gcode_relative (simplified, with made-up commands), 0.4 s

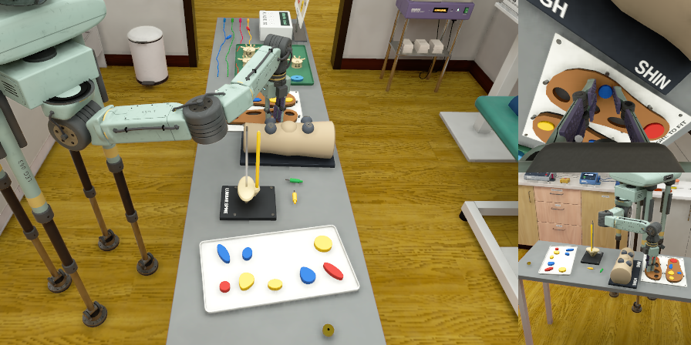R 529 500 39, 0 0 -100, -40 -92 0, 28. Base. Camera 1092 -448 798, -40 62 -68, 83 56 3

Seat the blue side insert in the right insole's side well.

G91 G1 X0.0 Y0.0 Z11.2 A0.0 B0.0 C0.0 S12.7
